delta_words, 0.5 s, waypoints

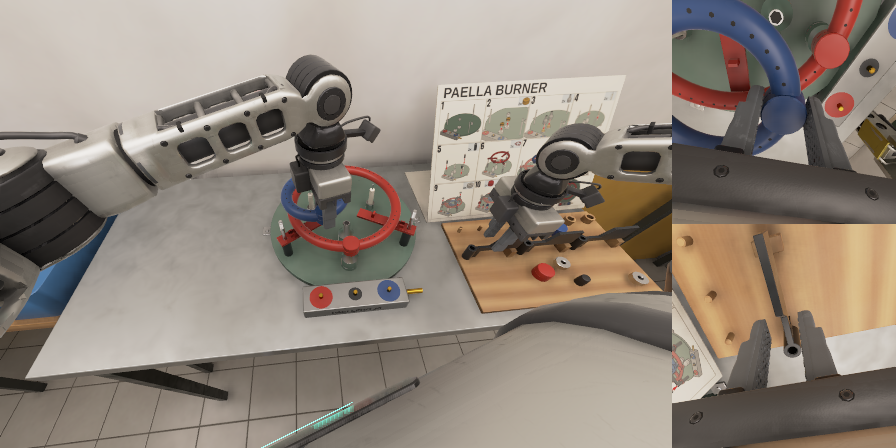R 323 420 294, 0 100 0, 10 0 -99, 24. L -20 340 295, 0 100 -1, 36 -1 -93, 34. Base. Head -22 52. Camera 1341, 0 78 62, 100 0 0

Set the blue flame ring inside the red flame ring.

R right 0 L right 42 down 45 away 37 tipaway 1 cw 15 close 20 B500500500
